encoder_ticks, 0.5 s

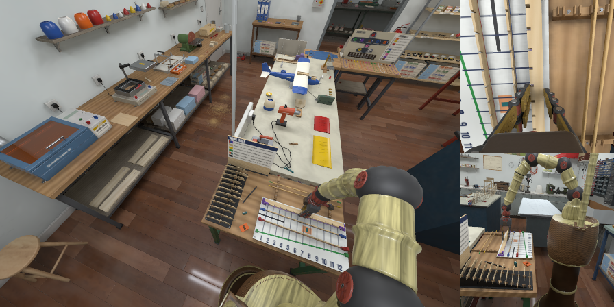R joints -6 32 41 86 0 21 -100, 564 59 54, 0 0 -100, 96 27 0, 29. Torso joints 415. Base. Camera 41 237 1040, 51 36 -78, 58 -82 0
1977,2410,2511,3030,2049,2288,914,29,415,0,0,2048

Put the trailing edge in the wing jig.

1978,2429,2516,3019,2049,2274,913,0,415,0,0,2048
